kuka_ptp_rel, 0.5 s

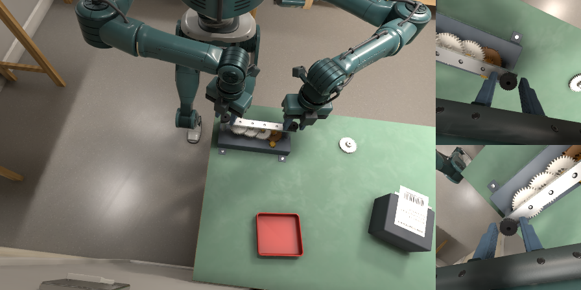R joints 99 9 -96 88 -82 86 110, 436 33 109, 1 -1 -100, 51 86 0, 37. L joints 95 52 -91 106 93 -91 -123, 452 230 110, 1 -1 -100, -6 100 -1, 37. Torso joints 368. Base. Camera 815 -4 735, -42 3 -91, -4 100 5

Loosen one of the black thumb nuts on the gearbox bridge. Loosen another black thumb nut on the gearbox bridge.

R: PTP_REL {A1 0.98, A2 -0.11, A3 -1.19, A4 -0.06, A5 1.16, A6 -1.08, A7 33.70}
L: PTP_REL {A1 -0.58, A2 -0.08, A3 0.72, A4 -0.42, A5 0.24, A6 -0.43, A7 -36.37}
